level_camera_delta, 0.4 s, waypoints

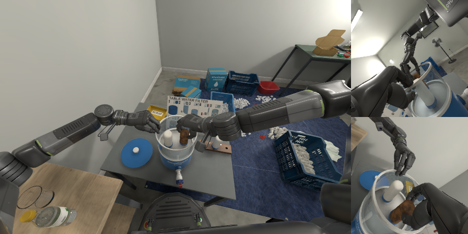R 44 458 300, -15 98 14, -72 -21 66, 35, tips 15 20 124, 24 70 125, 6 71 125, -10 42 56, -22 42 51. L -85 448 306, 64 77 -2, -77 64 2, 1, tips 16 -35 122, 24 -52 126, 7 -51 124, -10 -43 56, -22 -41 51. Base. Head -4 46. Camera 697, 0 76 66, 100 0 0

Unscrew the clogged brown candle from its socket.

R500500501500501500503t500499500i500501500m500501500r500500500l500500500 L501501500500500499503t500501500i500499500m500498500r500500500l501501501 B500500500
